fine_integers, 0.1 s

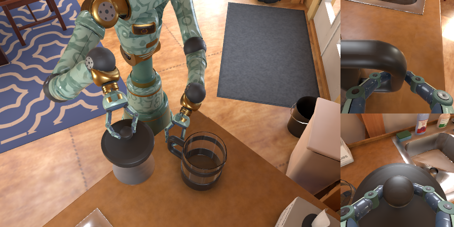R 423 -388 301, 77 -28 -58, -34 -94 0, 24, tips 0 -17 95, 0 18 96. L 419 -237 83, 18 -80 -57, -97 -22 0, 11, tips 0 12 96, 0 -10 97. Camera 742 -564 827, -43 43 -79, 70 71 1
42296,-38753,30073,26153,-4646,13554,2362,0,-1659,9490,0,1792,9618,41935,-23661,8339,18505,-14721,9621,1063,0,1152,9647,0,-1000,9690

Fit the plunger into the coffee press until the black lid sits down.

44205,-35804,33557,26514,-3884,13720,864,0,1319,7606,0,-2300,6120,41930,-23652,8348,18505,-14722,9618,0,0,793,9458,0,-349,9442
